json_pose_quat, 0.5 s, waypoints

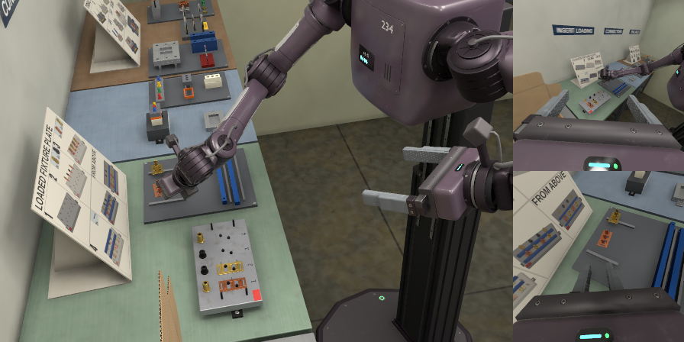R 565 -240 83, 18 -66 -73, -96 -27 0, 28. L 354 368 458, 43 -86 -29, -89 -45 3, 110. Base. Camera 781 919 991, -29 -74 -60, -91 41 -7
{"right": {"position": [0.565, -0.240, 0.083], "rotation": [0.223, 0.741, -0.562, 0.293], "gripper": 0.028}, "left": {"position": [0.354, 0.368, 0.458], "rotation": [0.321, 0.689, -0.412, 0.502], "gripper": 0.110}, "base": [0.000, 0.000, 0.000]}

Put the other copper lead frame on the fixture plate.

{"right": {"position": [0.579, -0.333, 0.065], "rotation": [0.275, 0.616, -0.695, 0.249]}, "left": {"rotation": [0.321, 0.689, -0.413, 0.502]}}
